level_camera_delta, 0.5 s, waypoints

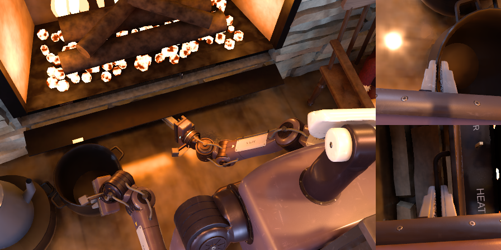R -12 1280 722, -70 14 70, -6 -99 15, 8. L -224 1249 380, -46 89 2, -33 -19 93, 6. Camera 1415, 5 88 47, 100 -6 0

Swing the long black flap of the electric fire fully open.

R509502476499500501512 L508485498499500499534
